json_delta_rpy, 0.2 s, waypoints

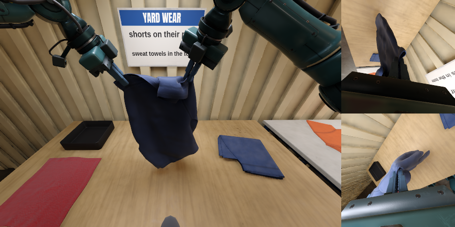R 503 -60 1324, 42 26 -87, -41 -80 -44, 4. L 499 154 1311, 40 -38 -83, 92 17 36, 3. Base. Head 0 32. Camera 119 0 1421, 85 0 -53, 0 -100 0

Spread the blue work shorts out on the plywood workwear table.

{"right": {"position": {"x": -1.0, "y": 0.5, "z": 1.0}, "rotation": {"roll": -0.2, "pitch": -0.1, "yaw": 0.0}, "grip": 0.00}, "left": {"position": {"x": -0.3, "y": 0.3, "z": 0.5}, "rotation": {"roll": -0.8, "pitch": -0.2, "yaw": -0.5}, "grip": 0.00}, "base": {"forward": -0.5, "left": 0.0, "turn_left": 0.0}, "head": {"pan": -0.7, "tilt": 0.5}}
